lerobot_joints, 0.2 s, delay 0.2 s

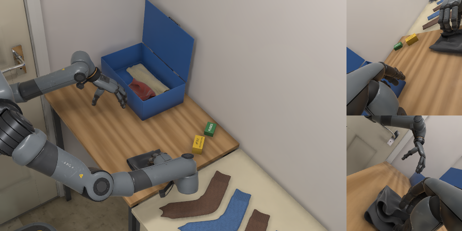R joints 32 30 -15 49 101 -85 -100, 560 -208 837, 1 45 -89, 1 89 45, 31, tips 17 23 124, 26 70 125, 6 70 124, -15 70 121. L joints 6 10 -18 110 17 -75 -6, 536 124 922, -1 -1 -100, -87 50 1, 96, tips 17 13 121, 29 -106 123, 6 -107 125, -18 -107 121. Torso joints 761. Base. Camera -67 -1134 2242, 42 57 -70, 84 -54 7
{"right_j1.pos": 32.1, "right_j2.pos": 29.9, "right_j3.pos": -15.4, "right_j4.pos": 49.1, "right_j5.pos": 100.9, "right_j6.pos": -84.7, "right_j7.pos": -100.2, "right_grip.pos": 32, "right_thumb_x.pos": 17.2, "right_thumb_y.pos": 22.8, "right_thumb_z.pos": 124.0, "right_index_x.pos": 25.6, "right_index_y.pos": 69.8, "right_index_z.pos": 124.8, "right_middle_x.pos": 5.6, "right_middle_y.pos": 70.3, "right_middle_z.pos": 124.4, "right_ring_x.pos": -14.7, "right_ring_y.pos": 70.2, "right_ring_z.pos": 121.3, "left_j1.pos": 5.5, "left_j2.pos": 10.3, "left_j3.pos": -18.4, "left_j4.pos": 110.3, "left_j5.pos": 16.6, "left_j6.pos": -75.2, "left_j7.pos": -5.5, "left_grip.pos": 100, "left_thumb_x.pos": 17.1, "left_thumb_y.pos": 13.2, "left_thumb_z.pos": 121.3, "left_index_x.pos": 29.1, "left_index_y.pos": -106.0, "left_index_z.pos": 123.3, "left_middle_x.pos": 5.6, "left_middle_y.pos": -107.2, "left_middle_z.pos": 124.7, "left_ring_x.pos": -18.0, "left_ring_y.pos": -107.2, "left_ring_z.pos": 120.9, "t1.pos": 761.1, "forward.pos": 0.0, "left.pos": 0.0, "turn_left.pos": 0.0}

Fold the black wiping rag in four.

{"right_j1.pos": 32.3, "right_j2.pos": 33.5, "right_j3.pos": -18.3, "right_j4.pos": 50.8, "right_j5.pos": 101.4, "right_j6.pos": -84.1, "right_j7.pos": -98.9, "right_grip.pos": 32, "right_thumb_x.pos": 17.1, "right_thumb_y.pos": 23.0, "right_thumb_z.pos": 124.0, "right_index_x.pos": 25.5, "right_index_y.pos": 69.8, "right_index_z.pos": 124.8, "right_middle_x.pos": 5.6, "right_middle_y.pos": 69.7, "right_middle_z.pos": 124.2, "right_ring_x.pos": -15.0, "right_ring_y.pos": 70.3, "right_ring_z.pos": 121.3, "left_j1.pos": 5.5, "left_j2.pos": 10.3, "left_j3.pos": -18.4, "left_j4.pos": 110.3, "left_j5.pos": 16.6, "left_j6.pos": -75.2, "left_j7.pos": -5.5, "left_grip.pos": 100, "left_thumb_x.pos": 17.0, "left_thumb_y.pos": 13.2, "left_thumb_z.pos": 121.3, "left_index_x.pos": 29.4, "left_index_y.pos": -105.8, "left_index_z.pos": 122.9, "left_middle_x.pos": 5.6, "left_middle_y.pos": -106.7, "left_middle_z.pos": 124.2, "left_ring_x.pos": -18.4, "left_ring_y.pos": -106.4, "left_ring_z.pos": 121.1, "t1.pos": 761.0, "forward.pos": 0.1, "left.pos": 0.0, "turn_left.pos": 0.0}
